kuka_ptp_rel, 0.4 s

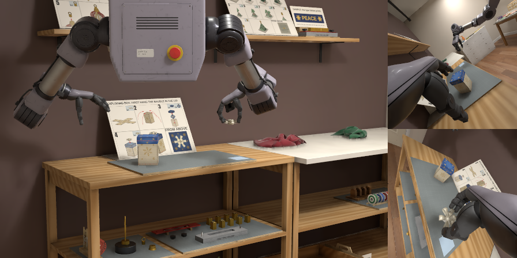R joints 38 26 65 -124 91 101, 600 -295 199, 13 -5 -99, 34 94 0, 49, tips 15 13 124, 23 78 125, 5 76 125, -12 43 56, -28 40 51. L joints 15 38 85 -85 79 109, 491 268 231, 16 -39 -91, -34 84 -42, 96, tips 15 12 123, 26 -106 124, 5 -106 125, -16 -106 122, -40 -101 104. Torso joints 590. Base. Camera -1770 -32 443, 99 -4 -12, -5 -100 0

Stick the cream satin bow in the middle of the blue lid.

R: PTP_REL {A1 1.56, A2 -9.87, A3 1.67, A4 -7.53, A5 3.02, A6 -0.83}
R: GRIP(34.8)
